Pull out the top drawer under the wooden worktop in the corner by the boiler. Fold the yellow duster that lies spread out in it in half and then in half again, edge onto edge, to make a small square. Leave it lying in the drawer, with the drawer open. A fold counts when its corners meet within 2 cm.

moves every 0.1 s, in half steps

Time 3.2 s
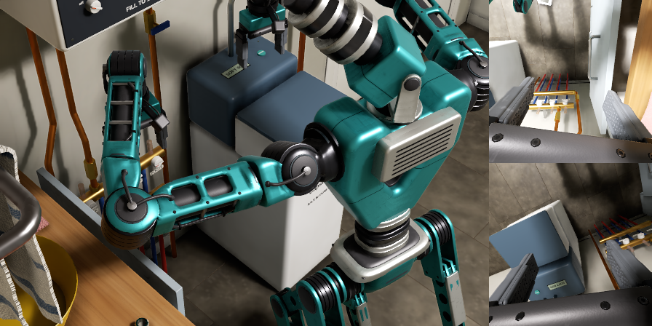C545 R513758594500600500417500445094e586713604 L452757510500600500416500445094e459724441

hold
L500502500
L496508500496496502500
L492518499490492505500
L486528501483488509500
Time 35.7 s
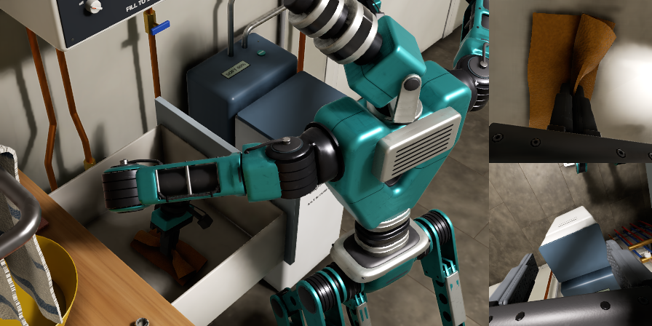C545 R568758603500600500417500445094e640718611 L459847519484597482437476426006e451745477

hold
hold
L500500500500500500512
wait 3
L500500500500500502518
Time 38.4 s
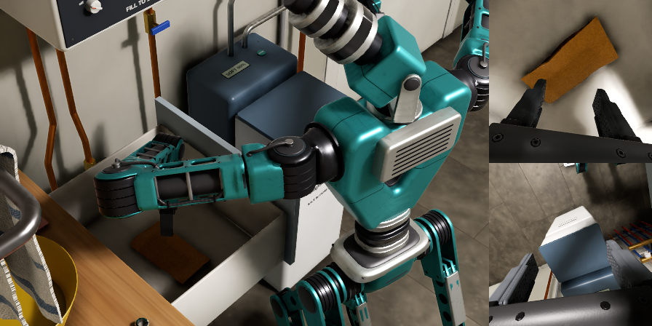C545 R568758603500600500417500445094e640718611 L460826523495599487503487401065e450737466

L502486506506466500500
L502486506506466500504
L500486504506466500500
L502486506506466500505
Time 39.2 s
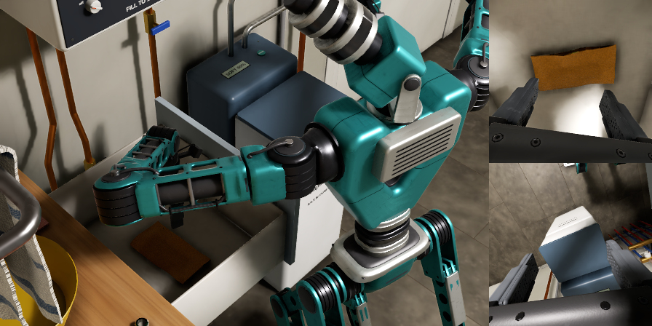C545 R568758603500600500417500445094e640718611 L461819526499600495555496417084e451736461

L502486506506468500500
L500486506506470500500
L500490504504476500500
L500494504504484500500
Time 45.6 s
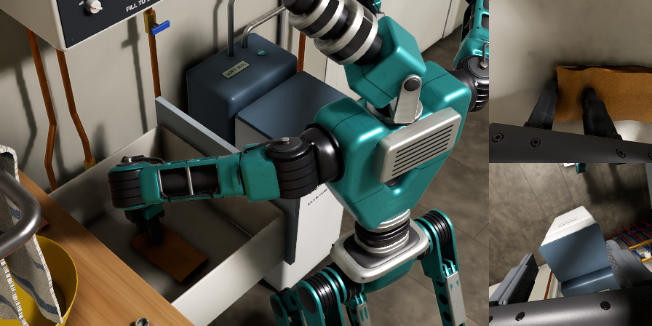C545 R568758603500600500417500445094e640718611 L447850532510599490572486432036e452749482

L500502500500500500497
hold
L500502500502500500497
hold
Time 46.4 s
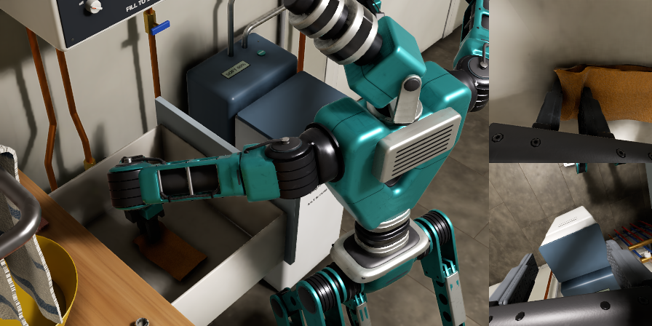C545 R568758603500600500417500445094e640718611 L447850533510599490572486432025e452749482

L500502500500500502497
hold
hold
hold
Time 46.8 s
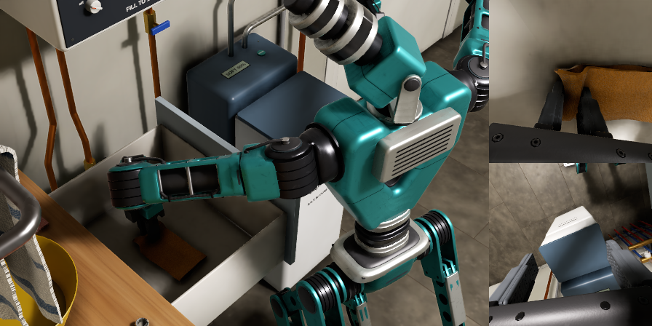C545 R568758603500600500417500445094e640718611 L447850533509599490572486432023e452749482

L500504500500500500497
L500504500500500500496
hold
L500504500502500500497
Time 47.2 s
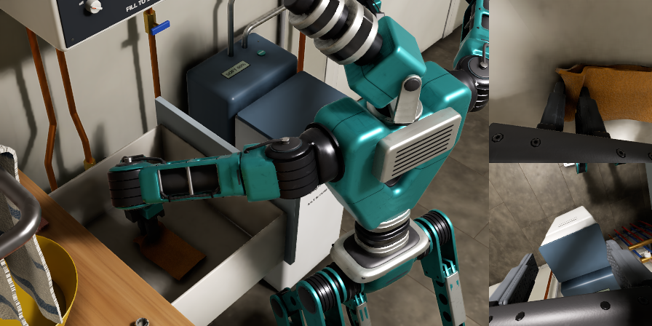C545 R568758603500600500417500445094e640718611 L447850532510599490572486432019e452749482

hold
L500504500500500500497
hold
hold
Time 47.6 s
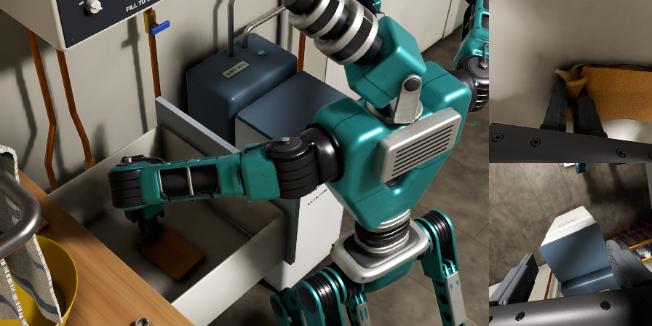C545 R568758603500600500417500445094e640718611 L447850532510599490572486432015e452749482

hold
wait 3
L502492500
L504478496502500500500
L509464493506500504500
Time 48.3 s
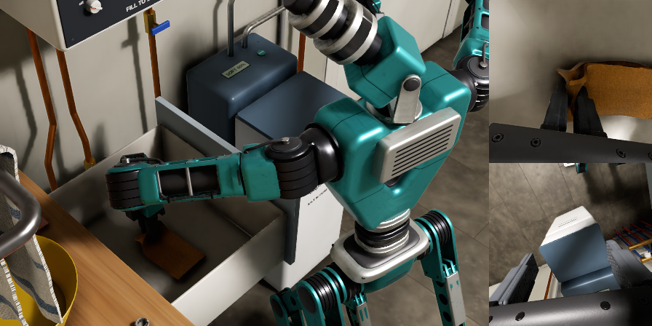C545 R568758603500600500417500445094e640718611 L448848532510599490572486432015e452748480

L513456487509500511497
L517464483515500517496
L517474483519500519500
L515482489515500515500
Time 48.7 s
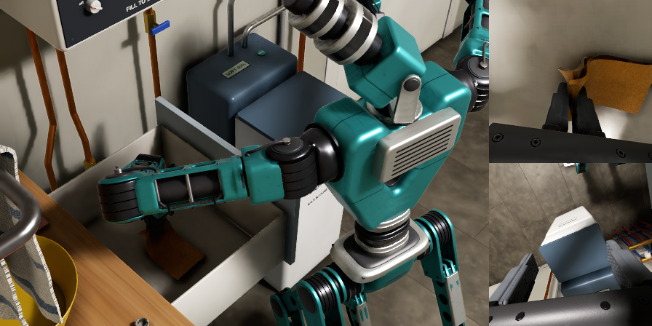C545 R568758603500600500417500445094e640718611 L451840529498600501572502431012e451742468

L511490493509500509500
L504496496506500504500
hold
hold
hold
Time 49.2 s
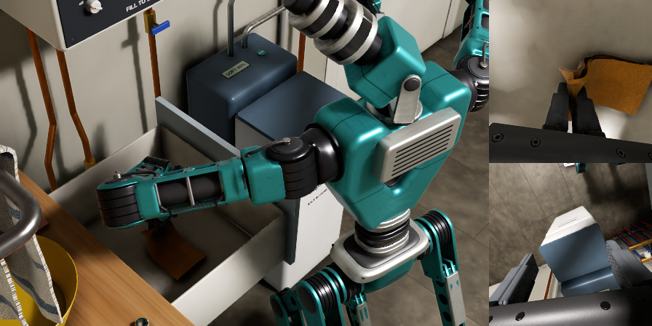C545 R568758603500600500417500445094e640718611 L452838528493600506572509431012e451741464

L509502493500498502500
L519504483502498504500
L530506474506498504500
L538510469506498504500
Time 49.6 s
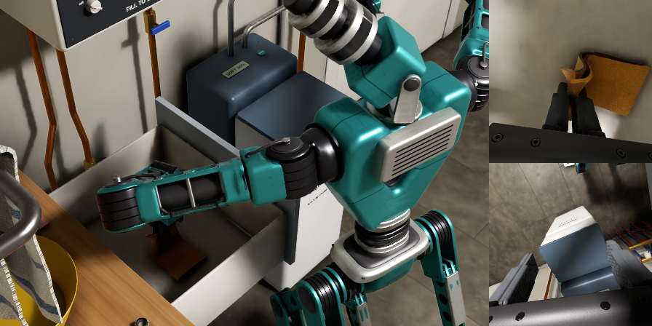C545 R568758603500600500417500445094e640718611 L455839525491599507572511432012e452741461

L541512465506498506500
L538514467506498506500
L534518470
L530522474
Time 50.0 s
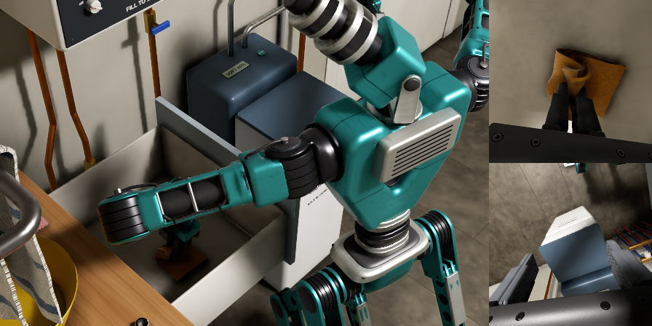C545 R568758603500600500417500445094e640718611 L465842517487599511573517434012e453743456

L523522480500500500500
L519518485
L511510491
hold
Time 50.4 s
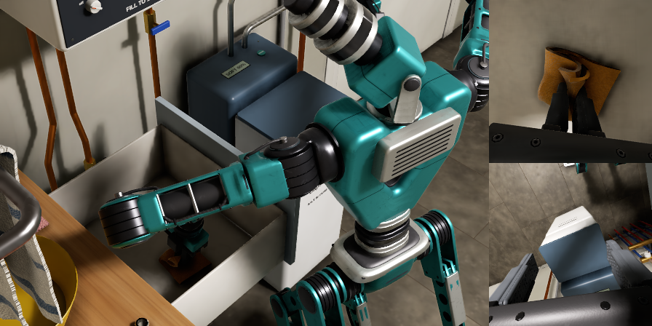C545 R568758603500600500417500445094e640718611 L469846514487598512573518434012e454744456

hold
hold
L498502500500500500505
hold
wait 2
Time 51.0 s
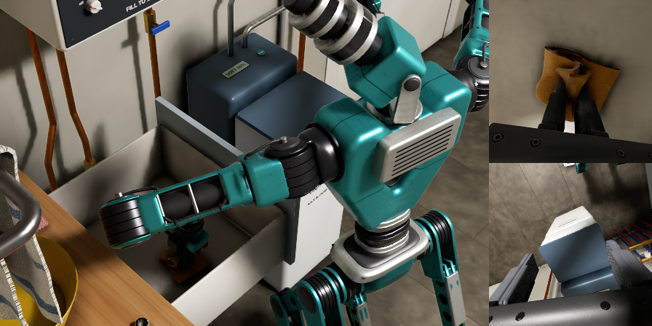C545 R568758603500600500417500445094e640718611 L469846514487598512573518434017e454744456

L500500502500500500517
hold
hold
hold
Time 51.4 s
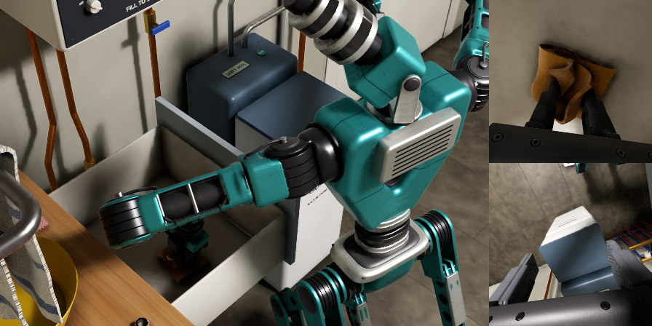C545 R568758603500600500417500445094e640718611 L469846514487598512573518434034e454744456

hold
hold
hold
L508502495498500498500e505508492
L519502491e507512488
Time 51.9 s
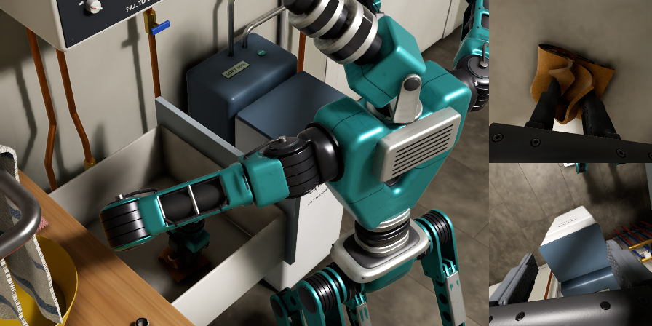C545 R568758603500600500417500445094e640718611 L470846514487599511573517434034e454745455

L525502486496500496500
L527500486494500494500
L529500484494500494500
L529500482494500494500
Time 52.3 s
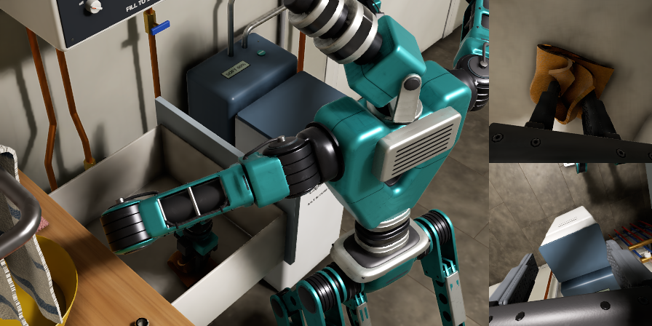C545 R568758603500600500417500445094e640718611 L476846510492599508573511433034e455746454

L527500480494500494500
L525500480492500493500
L521500481494500494500
L519500483496500494500
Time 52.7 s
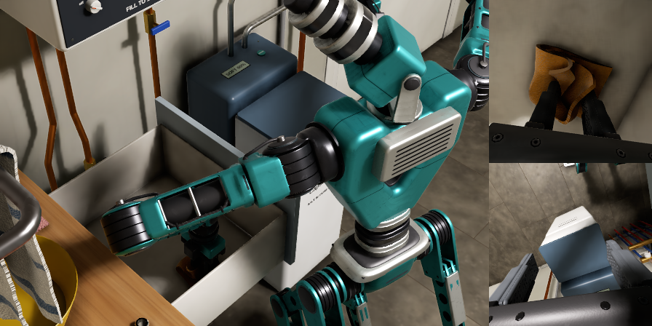C545 R568758603500600500417500445094e640718611 L482846506496600503574505433034e455746453

hold
L502500498
hold
hold
L492504505500504500500
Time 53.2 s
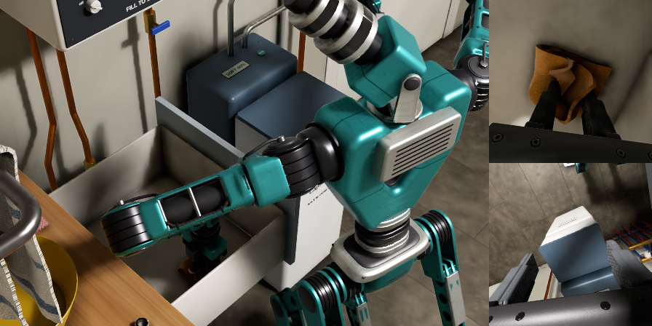C545 R568758603500600500417500445094e640718611 L482846505497600503574504433034e455746453

L483506511500510500500
L473504518502516502500
L462502523504520502500
L458502525504522502500
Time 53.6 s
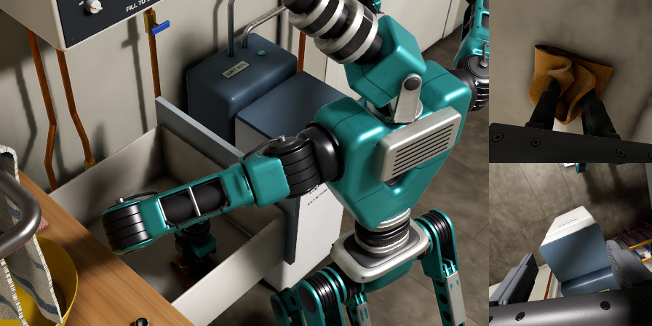C545 R568758603500600500417500445094e640718611 L475847509497600505564506424034e455746454

L458502523504522502500
L458502523504522502500
L458502525504524504500
L458500525504524504500
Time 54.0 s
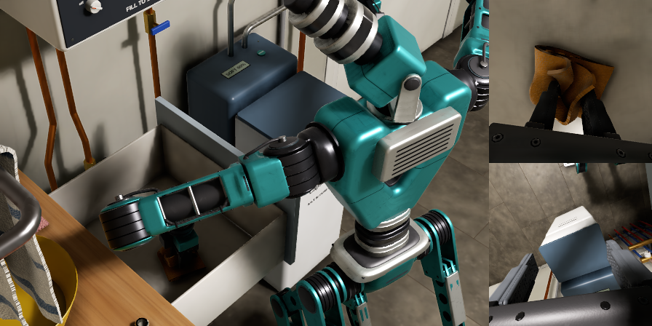C545 R568758603500600500417500445094e640718611 L466847515495600509549510413034e454745455

L458500523504522502500
L458502523504522502500
L460504523508522505507
L472504522516516507500
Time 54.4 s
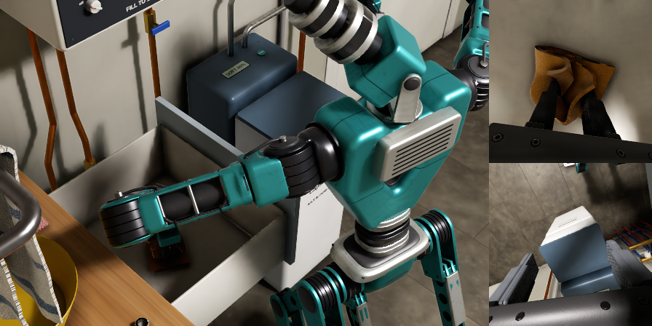C545 R568758603500600500417500445094e640718611 L457847520494599515534516407036e454745457

L485504517522512507509
L493504512518508507500
L495502508512504505500
hold
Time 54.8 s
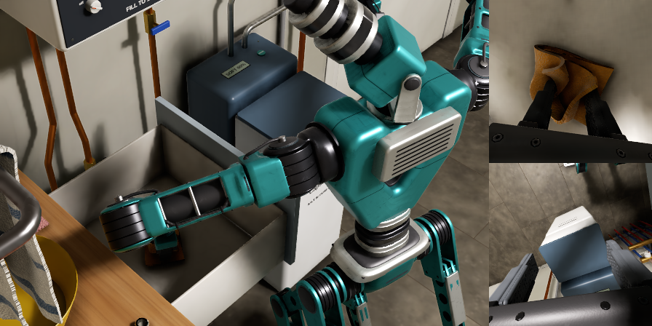C545 R568758603500600500417500445094e640718611 L456847522491596526528527408043e454745454

L500500502502500500500
hold
L500502500
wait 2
L502502498504500500497
L502502498506500502500
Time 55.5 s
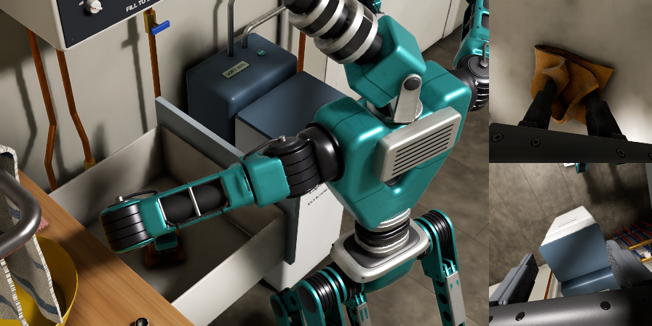C545 R568758603500600500417500445094e640718611 L456847522491596528528530409043e455744453

L502502494508498503500
L503502492512498503497
L503502492510500503500
L502502494506500502497
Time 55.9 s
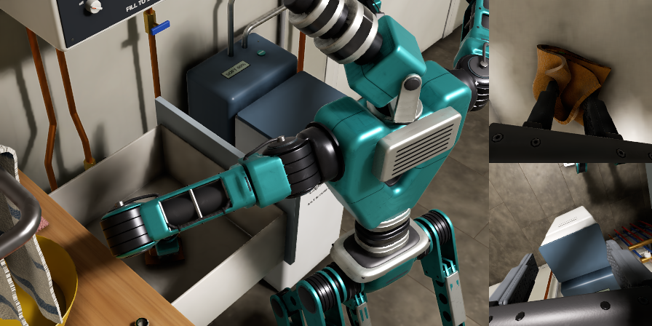C545 R568758603500600500417500445094e640718611 L456847521489593534528536411037e456744450

hold
L500502498500500500497
hold
hold
hold
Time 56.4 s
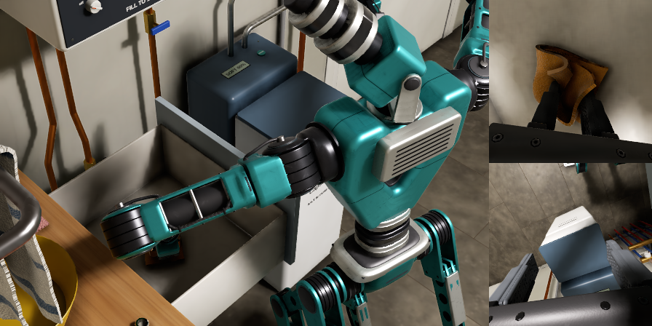C545 R568758603500600500417500445094e640718611 L456847521488593536527538412031e456744450

L500502498504500500497
L500502496510500503496
L500502496516500505500
L500500494522500507497
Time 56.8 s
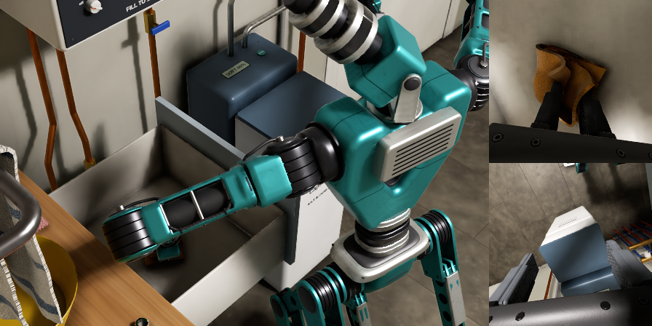C545 R568758603500600500417500445094e640718611 L456847520487590541527543414027e457744448

L503498490518500505500
L505496488
L505494482496500498500
L508492474486500495497
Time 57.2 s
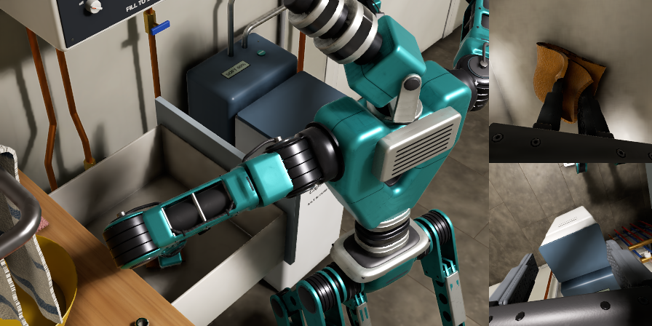C545 R568758603500600500417500445094e640718611 L457846517485587548526550417024e458743444

L507492478486500497500
L505494484490500497500
L503498492494500498500
hold
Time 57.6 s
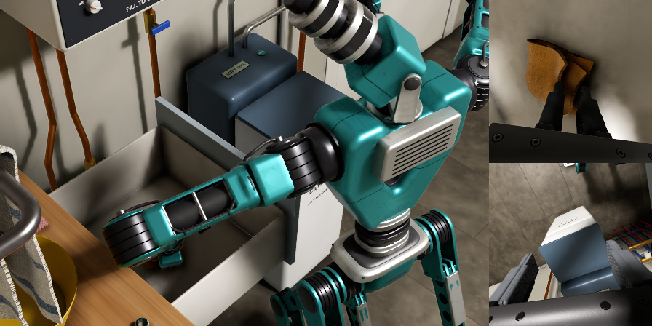C545 R568758603500600500417500445094e640718611 L458845514487590541527543414021e458740443

hold
L500500500500500500503
L500500498498500500504
L500498496494500498500
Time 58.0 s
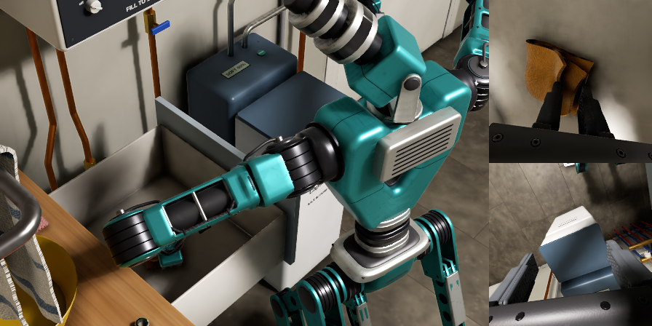C545 R568758603500600500417500445094e640718611 L459845514487591540527542413025e458740443

L501492492490500497511
L503484488480498495500
L505474484472498492520
L505466486469500490500
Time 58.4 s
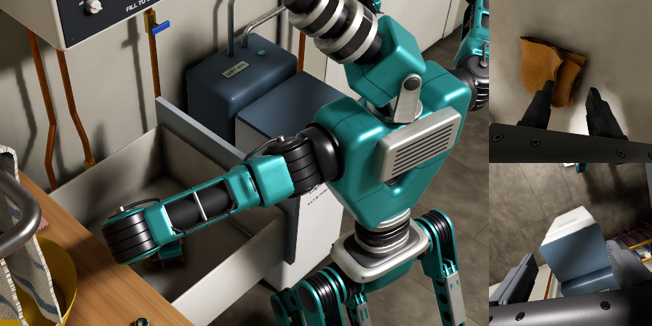C545 R568758603500600500417500445094e640718611 L459840511492597524529525408050e458739443

L505462490469500490515
L504470494476500492500
L502480496486500495500
L500490498494500498500
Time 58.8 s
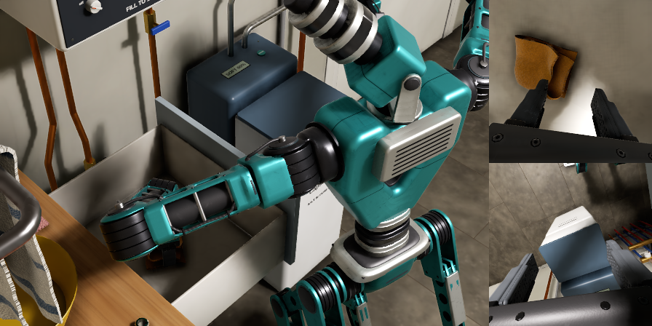C545 R568758603500600500417500445094e640718611 L460834509497600509530509405060e457738444

L500498500498500498500
hold
hold
L499502508500500500503
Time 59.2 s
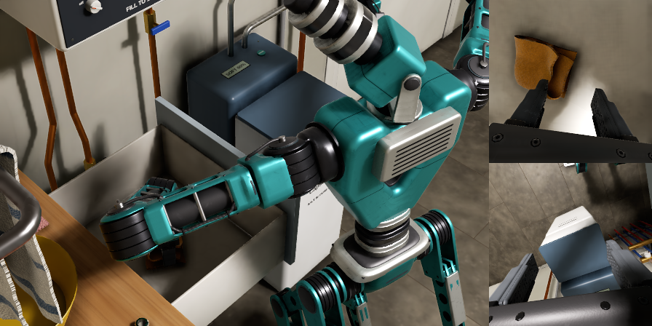C545 R568758603500600500417500445094e640718611 L460834510497600508530509405060e457738444

L501502518498500500509
L502502532e488510533
L503504542496500500510
L505504548
